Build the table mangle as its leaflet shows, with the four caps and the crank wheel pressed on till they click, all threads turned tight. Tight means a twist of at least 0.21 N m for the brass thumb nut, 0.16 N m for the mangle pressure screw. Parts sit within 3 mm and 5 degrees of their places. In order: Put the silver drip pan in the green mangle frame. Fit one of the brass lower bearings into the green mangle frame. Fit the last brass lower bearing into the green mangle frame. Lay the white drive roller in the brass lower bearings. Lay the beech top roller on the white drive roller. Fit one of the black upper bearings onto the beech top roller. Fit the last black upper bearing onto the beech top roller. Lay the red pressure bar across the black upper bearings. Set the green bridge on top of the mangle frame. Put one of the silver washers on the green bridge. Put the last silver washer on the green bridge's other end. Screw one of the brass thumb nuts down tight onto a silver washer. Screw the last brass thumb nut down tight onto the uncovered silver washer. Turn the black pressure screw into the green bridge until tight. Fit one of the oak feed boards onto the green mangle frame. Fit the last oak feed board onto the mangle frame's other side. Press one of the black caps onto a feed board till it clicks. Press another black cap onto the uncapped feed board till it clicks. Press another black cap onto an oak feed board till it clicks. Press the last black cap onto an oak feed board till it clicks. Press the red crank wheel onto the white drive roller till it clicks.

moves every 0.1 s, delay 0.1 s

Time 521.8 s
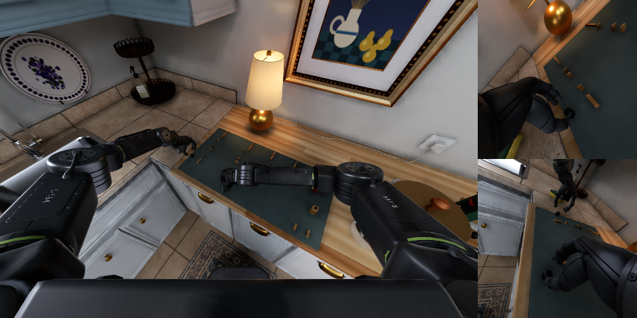C552 R486656338482598490452500588034t512516605i520562606m506563606r491534556l482533550e574592304 L438656384500600500449500414033t512484604i520437606m505437605r491466555l482467550e411579302 E500552

R500519501 L499523505
R500514501 L499517505
R499508501500499500500
hold
L498504504
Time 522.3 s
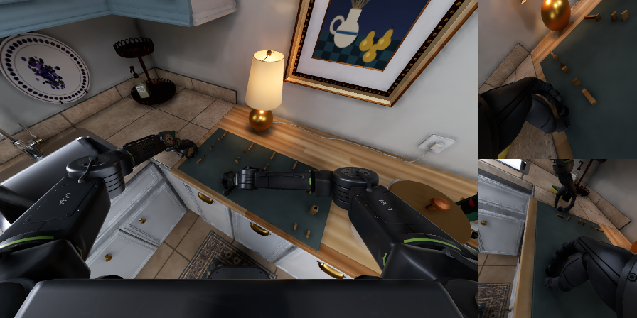C552 R487662337482598490451500587034t512516605i520562606m506563606r491534556l482533550e573595302 L438662385500600500449500414033t512484604i520437606m505437605r491466555l482467550e416585302 E500552

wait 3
Rt500504500i500497500m500496500 Lt500497500i500504500m500503500
Rt500507500i500494500m500494500 Lt500494500i500506500m500505500
Rm500494500 L498503504i500506499
R499502501t500506500i500494500m500494500 Lt500496500i500507499m500505500
Rt500505500i500494500m500494500 Lt500496500i500506500m500505500
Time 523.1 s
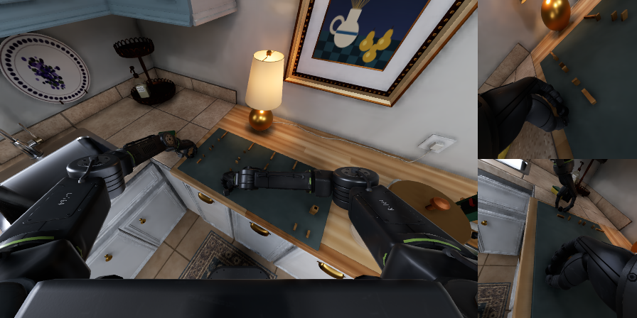C552 R487662337482598490451500587023t512522605i520558606m506558606r491534556l482533550e573595302 L438662385500600501449501414024t512479604i520442606m505442605r491466555l482467550e416585302 E500552

Rt500504500i500494500m500494500 Lt500496500m500505500
Rt500505500i500494500m500494500 Li500504500m500505500
Rt500500499i499499500m500494500 Lt500496500i500506500m500505500
Rm500494499 Lt500501500i500501500m500505500
Rt501507498i499495498m499498498 Lm500505500
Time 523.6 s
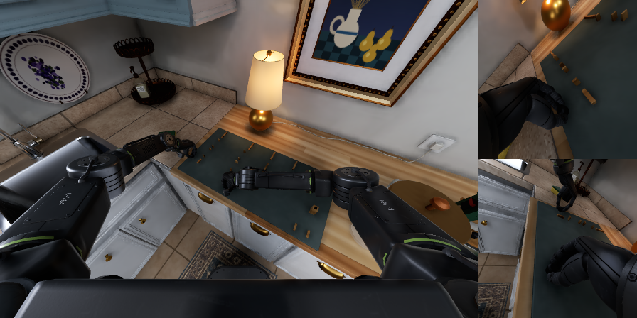C552 R487662337482598490451500587013t512525605i521552606m506550606r491534556l482533550e573595302 L438662385500600501449501414014t512476605i520449606m505449605r491466555l482467550e416585302 E500552

Rt501514497i499492498m499496498r500500498l500500498 Lt501496499i499504499m500501499
Rt501517496i499492498m499496498l501500498 Lt501488497i499507498m500502498r500500499l501500499
R499501501t501515496i499492498m500495498r500500497 L498503504t501487497r500500497l501500498
R499497502t502513496i499491497l501500498 L498500504t501486496i499507498m500504498
R499491502r500500498e510490503 L498496504t502487496m500505498l501500498
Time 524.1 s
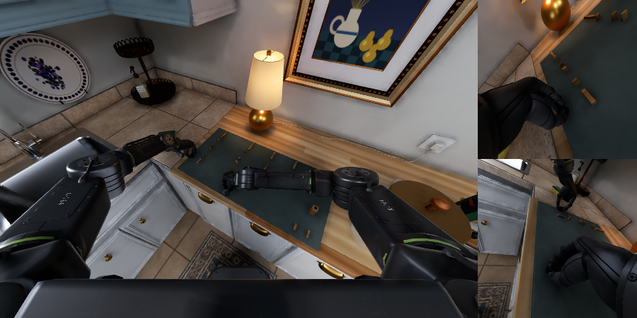C552 R487662337482598490451500587010t512527604i520552606m505548606r491534553l482533548e573595302 L438662385500600501449501414012t512475604i520450606m505450605r491466554l482467549e416585302 E500552

R503480503r500500498l500500498 L498490504i499508497r500500498l500500498
R510472504 L498485503i498509497r500500498
R525467508500501499500r500500498l500500498 L498481497500497500500t502487497m500506498r500500498l500500498e478464501
R541467512t503514496i497490497m499494497r500500498 L499480488499493500500t503486496r500500498e473454499
R551469515500501499500t503516495m499493497r500500498l500501498 L498482477499488500500t503485496i498509497r500500498l500499498e470448497
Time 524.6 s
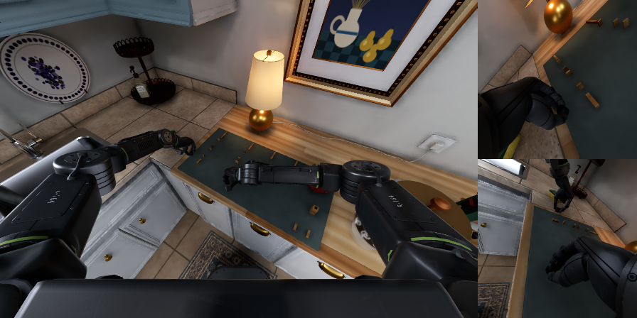C552 R490653338482598490451500587010t512527604i521551606m505548606r492534551l482533546e578589304 L438656385500600501450501413011t512474604i520450606m505451605r492466551l482467546e411579302 E500552

R555470516500501499500t503518494i497488496m499493496r500501498 L498486470499485500500t503483494i498511496m499507496r500499498
R556470516500501499500 L500488464499484499500r500499498l500499498
R557469516500501499500l500501499 L500488463499483498500m499507497
R557468517501501499500t503517494r500501499e545462477 L500487465500483499500r500499499l500499499
R557468517 L500485467500482499500
